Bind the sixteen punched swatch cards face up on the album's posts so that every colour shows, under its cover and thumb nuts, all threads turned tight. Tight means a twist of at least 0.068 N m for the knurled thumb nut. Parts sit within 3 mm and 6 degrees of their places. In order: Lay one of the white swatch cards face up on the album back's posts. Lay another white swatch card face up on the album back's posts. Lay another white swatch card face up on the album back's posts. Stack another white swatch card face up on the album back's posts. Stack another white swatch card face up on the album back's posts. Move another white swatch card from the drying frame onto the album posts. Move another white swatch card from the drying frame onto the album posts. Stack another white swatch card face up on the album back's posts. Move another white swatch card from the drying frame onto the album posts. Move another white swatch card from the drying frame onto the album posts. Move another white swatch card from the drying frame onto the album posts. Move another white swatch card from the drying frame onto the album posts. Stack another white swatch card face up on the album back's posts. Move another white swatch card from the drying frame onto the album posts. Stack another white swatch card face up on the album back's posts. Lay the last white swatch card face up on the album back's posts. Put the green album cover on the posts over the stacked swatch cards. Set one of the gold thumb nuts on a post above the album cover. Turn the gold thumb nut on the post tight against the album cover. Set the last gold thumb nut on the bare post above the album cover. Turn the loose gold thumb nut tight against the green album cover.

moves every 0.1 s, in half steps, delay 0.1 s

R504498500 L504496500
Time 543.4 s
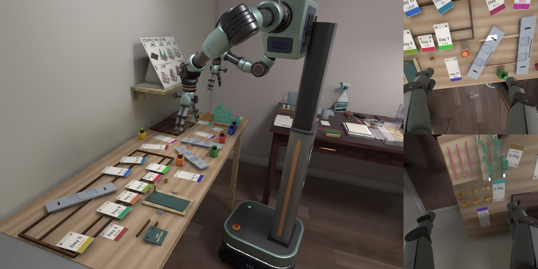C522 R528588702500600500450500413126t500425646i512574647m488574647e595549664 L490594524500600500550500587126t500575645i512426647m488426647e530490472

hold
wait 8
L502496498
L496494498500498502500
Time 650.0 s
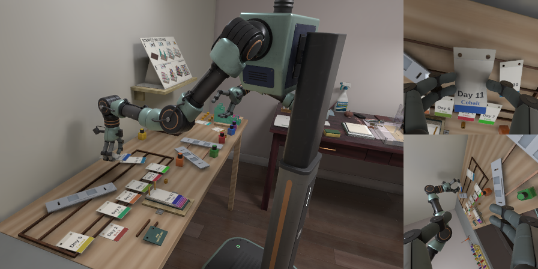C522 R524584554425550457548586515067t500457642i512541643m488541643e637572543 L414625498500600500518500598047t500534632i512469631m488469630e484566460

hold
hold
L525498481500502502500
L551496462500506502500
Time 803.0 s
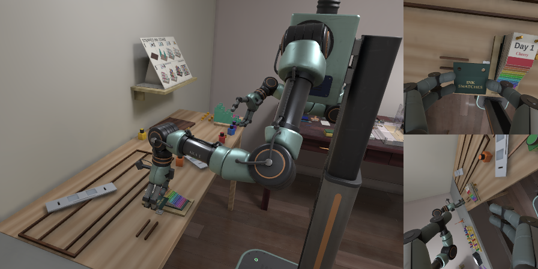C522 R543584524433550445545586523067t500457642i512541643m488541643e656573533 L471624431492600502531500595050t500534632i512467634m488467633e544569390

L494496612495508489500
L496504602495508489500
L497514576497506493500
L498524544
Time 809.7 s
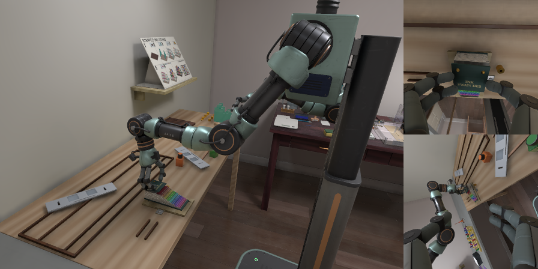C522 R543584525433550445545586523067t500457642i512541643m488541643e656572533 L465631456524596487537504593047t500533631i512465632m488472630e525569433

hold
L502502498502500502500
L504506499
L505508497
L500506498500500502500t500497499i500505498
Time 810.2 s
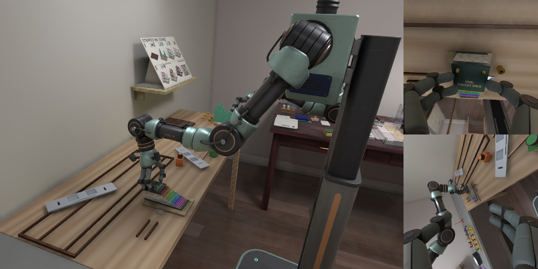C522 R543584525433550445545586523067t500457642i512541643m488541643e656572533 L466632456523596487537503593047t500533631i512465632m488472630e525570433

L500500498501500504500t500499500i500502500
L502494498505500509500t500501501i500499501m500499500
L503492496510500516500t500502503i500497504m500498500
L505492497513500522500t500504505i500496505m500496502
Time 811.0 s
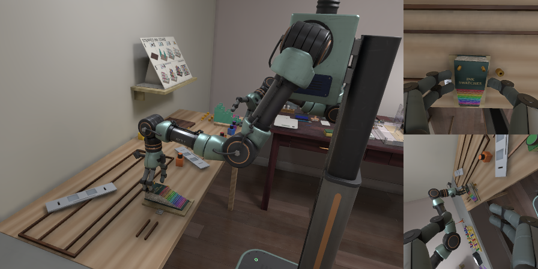C522 R543584524433550445545586523067t500457642i512541643m488541643e656572533 L466631455502600499537501593064t500541641i512459642m488462641e537576423

hold
Lt500499500
Lt500499499
Lt500499500
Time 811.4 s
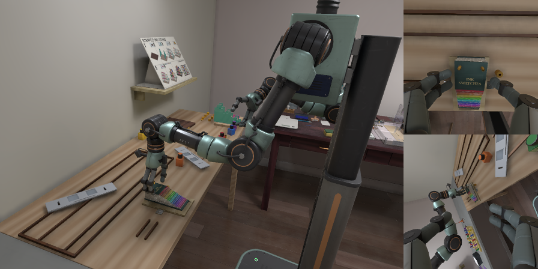C522 R543584525433550445545586523067t500457642i512541643m488541643e656573533 L465631455500600500537500593067t500543642i512459643m488459643e538576422

L504496499
L502486498
L502474498
L500464500
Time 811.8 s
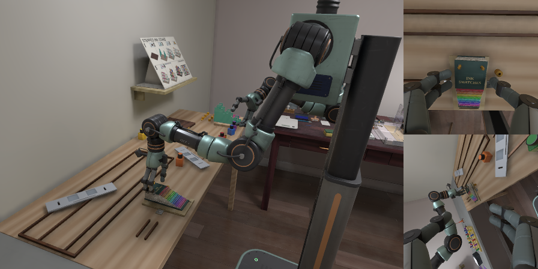C522 R543584525433550445545586523067t500457642i512541643m488541643e656573533 L466629455500600500537500593066t500542642i512459643m488459643e538576422

L502464500
L500476500
L502490498
hold
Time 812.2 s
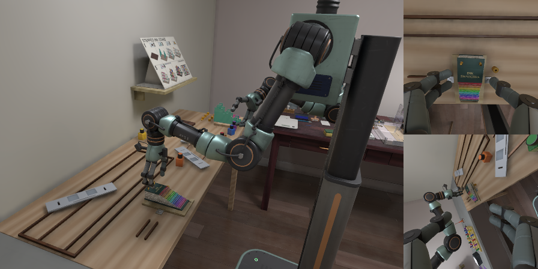C522 R543584525433550445545586523067t500457642i512541643m488541643e656573533 L465623455500600500537500593066t500542642i512459643m488459643e537575421

hold
Ri500501500
Rt500495503i500505502m500505502
Rt500485505i500515504m500515504
Rt500476505i500521504m500520505
Rt500475501i500526501m500526501
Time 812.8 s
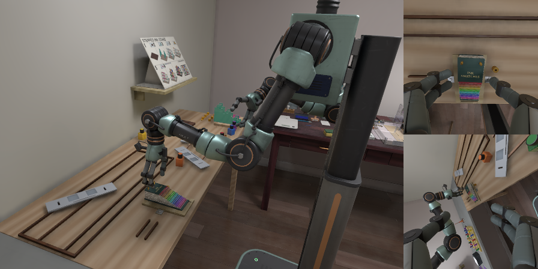C522 R543584525433550445545586523087t500447646i512551647m488551646e656573533 L466623455500600500537500593066t500542642i512459643m488459643e537575421

Rt500484500m500518500
Rt500491499i500510499m500511499
Rt500496499
Rt500499499i500501500
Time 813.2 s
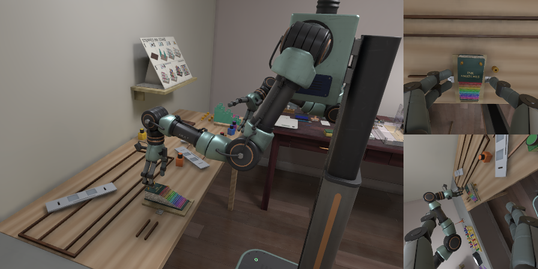C522 R543584525433550445545586523126t500425646i512573647m488574647e656573533 L466623455500600500537500593066t500542642i512459643m488459643e537575421

R502500502502498500500t500504499i500496500m500495500 L506496503504500501500t500505503i500496503m500496503
R501506518514492500500t500512500i500488500m500487500 L523484511516502500500t500513503i500487503m500487503
R503514537528486500500t500512500 L545468523530506500500t500517503i500483503m500480503
R504522555536482501500t500510499i500489499m500490499 L568454534538508499500t500524501i500476501m500478501
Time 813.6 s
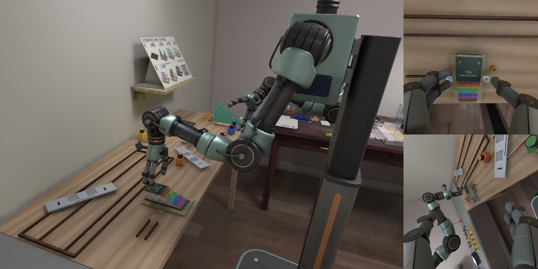C522 R543585527435553446544584531115t500433646i512565647m488565647e655573539 L468622457500600507538493592083t500551645i512450646m488450646e540576416

R503528567536480501500t500507500i500489500m500489500 L583448542541508498500t500521500i500480501m500484501
R501532577535480499500t500505500i500489500m500489500 L589444545541506498500t500515499i500486500m500487500
R501532579535478499500t500505500i500488500m500488500 L586444547542506500500t500506499m500493499
R501532577535476499500t500506500i500489500m500489500 L586444547542506500500
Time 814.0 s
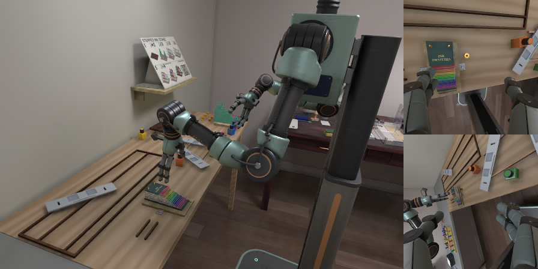C522 R543591541442566452538573556093t500442646i512552647m488552647e653569558 L485611466501594534542468585126t500575646i512427647m488428647e550576403

R501532577533476497500t500507500i500488500m500488500 L588444547542506500500
R502532575533476497500t500508500i500488500m500488500 L586446547542506500500m500499500
R501532577533474497500t500509500i500488500m500488500 L586446547542506502500
R501534577531474496500t500509500i500488500m500488500 L586446547542506502500
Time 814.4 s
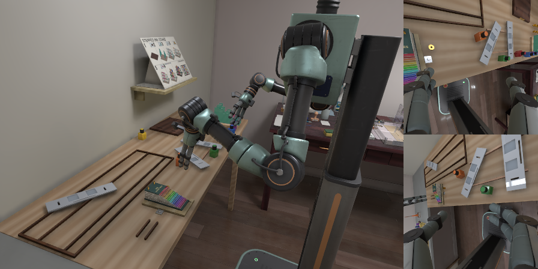C522 R543599558452578460526557578070t500451646i512538647m488538647e648567568 L502599477502580561546445570126t500575645i512426647m488426646e563574393

R501532575529474494500t500509500i500488500m500488500 L584448546542506502500
R502532575529472494500t500509500i500488500m500488500 L581450544542506504500
R499532577529472494500t500512500i500495500m500494500 L573454539538504503500
R499532577527470492500t500512500i500495500m500495500 L560464531528502502500
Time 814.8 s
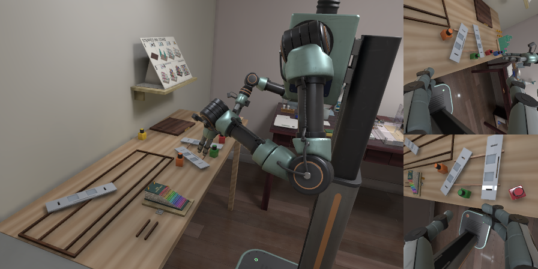C522 R544606574462587468511538592045t500462646i512524647m488524647e641567572 L519588487503559581550429550126t500575645i512426647m488426647e579572391

R502532575525470491500t500512500 L543472522518502501500
R500532573525470491500t500503499i500496499m500496499 L523486511508502501500
R500534575526470490500t500512496i500489497m500489497 L508494503
R499534577524468489500t500503499i500498499m500499499
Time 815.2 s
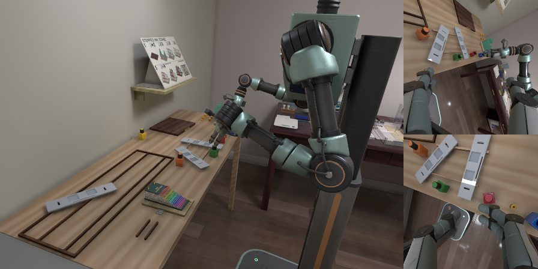C522 R544613590473594477492521597030t500473645i512520646m488520646e631568574 L527584491504550587551425541126t500575645i512426647m488426647e588572395

R500534575522466489500t500510498i500495499m500495499
R500538571522466487500t500499502i500505502m500505502 L500500498
R499542563522468487500
R501546547520468487500i500505501m500505501
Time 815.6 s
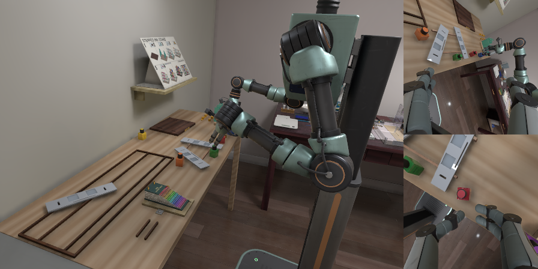C522 R544622606486598487470508595021t500480645i512518646m488518646e619569574 L527584491504550587551425541126t500575645i512426647m488426647e587572395

R499548532518466486500
R500542516516468486500
R499532506514474488500
R500516500509486493500
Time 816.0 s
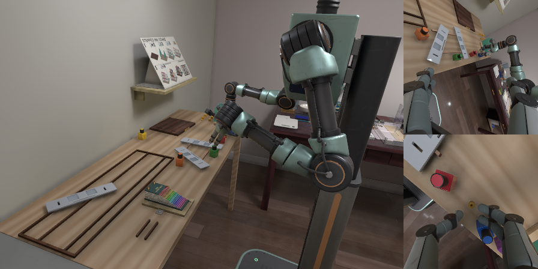C522 R544631613498600497450502586026t500478646i512521647m488521647e611571571 L527584491504550587551425541126t500575645i512426647m488426647e587572395

R500504498505494497500
hold
hold
hold
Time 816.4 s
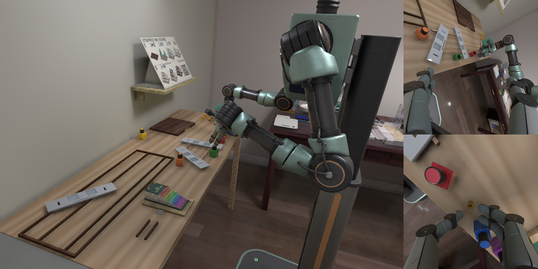C522 R544633613500600500446501584026t500478646i512521647m488521647e610571570 L527584491504550587551425541126t500575645i512426647m488426647e587572395

hold
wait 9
R500516498
R499534496502500502500
R497536495
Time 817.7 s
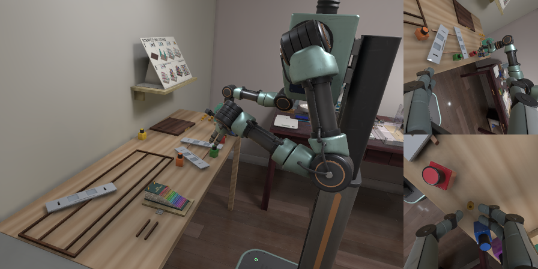C522 R543636613500600500446500584026t500478646i512521647m488521647e609571569 L527584491504550587551425541126t500575645i512426647m488426647e587572395

R500526498
R500520498
R502518498
R502510498
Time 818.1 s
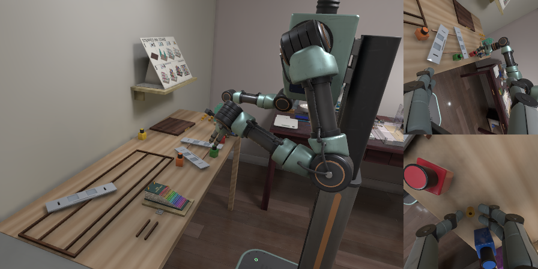C522 R543642612499600500446500584026t500478646i512521647m488521647e608572568 L527584491504550587551425541126t500575645i512426647m488426647e587572395

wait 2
Rt500504500i500496500m500496500
Rt500505500i500495500m500495500
Rt500505500i500495500m500495500
Rt500505500i500495500m500495500
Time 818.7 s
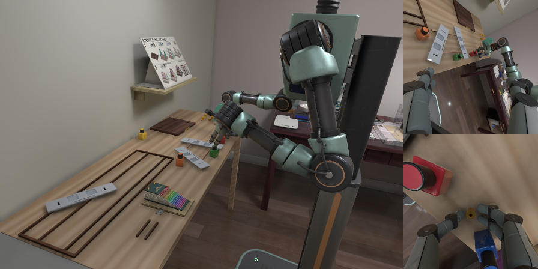C522 R543642612499600500446500584019t500481646i512518647m488518647e608572568 L527584491504550587551425541126t500575645i512426647m488426647e587572395

Rt500505500i500495500m500495500
Rt500505500i500495500m500495500
Rt500505500i500495500m500495500
Rt500501500i500499500m500495500
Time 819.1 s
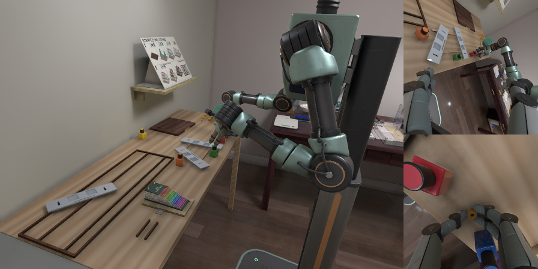C522 R543642612499600500446500584009t500487646i512513647m488512647e608572568 L527584491504550587551425541126t500575645i512426647m488426647e587572395

Rt500501500i500499500m500499500
Rt500505497i500496498m500497498
Rt500510496i500493497m500495497
Rt500509496
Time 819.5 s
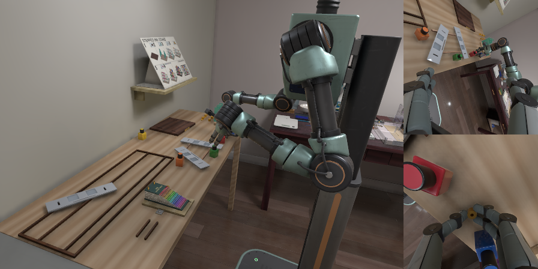C522 R543642612499600500446500584007t500488645i512512647m488511647e608572568 L527584491504550587551425541126t500575645i512426647m488426647e587572395

hold
R500492498t500507497
R500484498
R500478498
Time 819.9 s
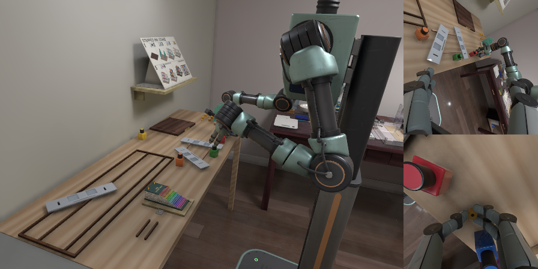C522 R543641612499600500446500584006t500488645i512512647m488511646e609572568 L527584491504550587551425541126t500575645i512426647m488426647e587572395

R502470498
R502452500
R502436500
R500430500
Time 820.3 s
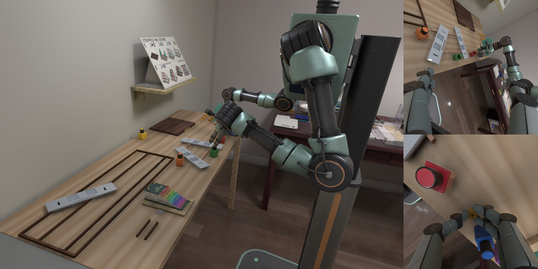C522 R543632612499600500446499584006t500488645i512512647m488511646e611571569 L527584491504550587551425541126t500575645i512426647m488426647e587572395

R500434498
R500456498
hold
hold
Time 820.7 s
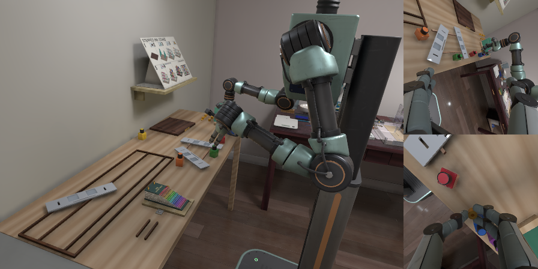C522 R543623612499600500446499584006t500488645i512512647m488511646e612570571 L527584491504550587551425541126t500575645i512426647m488426647e587572395

hold
R500474498
R502448498
R502424500
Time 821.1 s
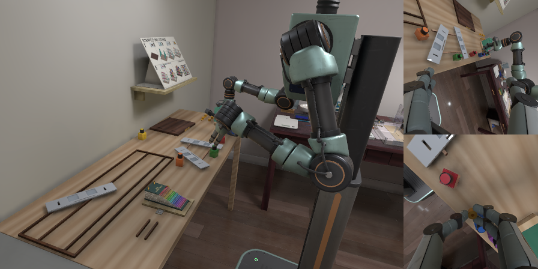C522 R543618612499600500446499584006t500488645i512512647m488511646e612570573 L527584491504550587551425541126t500575645i512426647m488426647e587572395

R502414500
R500416498
R500428498
R502456498
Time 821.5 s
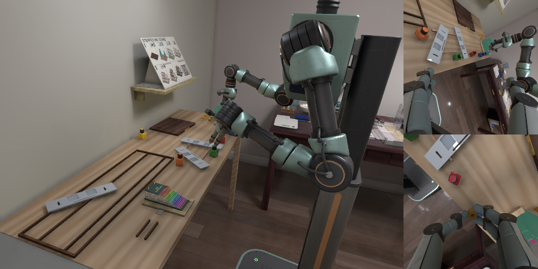C522 R543602612499600500446499584006t500488645i512512647m488511646e612566578 L527584491504550587551425541126t500575645i512426647m488426647e587572395

R502482498
hold
hold
hold
B500499505
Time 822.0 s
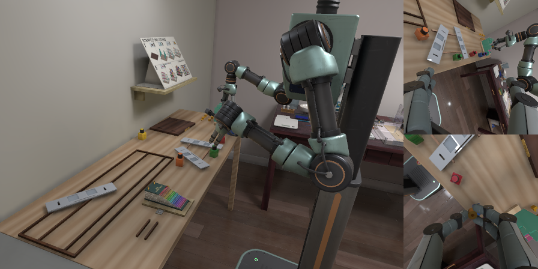C522 R543600612499600500446500584006t500488645i512512647m488511646e611566578 L527584491504550587551425541126t500575645i512426647m488426647e587572395

B499497513
B498494523
B497491533
B497489542
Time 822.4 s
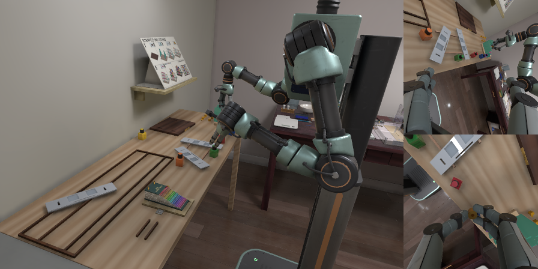C522 R536600610499600500441500581006t500488645i512512647m488511646e606566580 L527584488499550587549425544126t500575645i512426647m488426647e593572396

B496487550
B496485558
B496483565
B496481572
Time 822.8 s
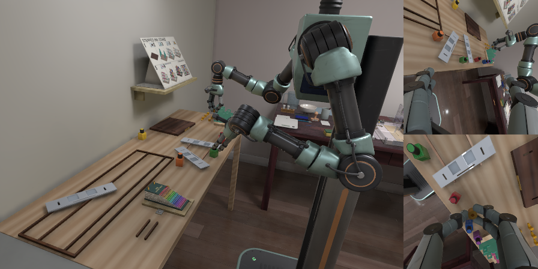C522 R519600601499600500429500570006t500488645i512512647m488511646e593566583 L529584479485550585541425551126t500575645i512426647m488426647e610572399

B495480576
B495479579
B494478583
B494478585
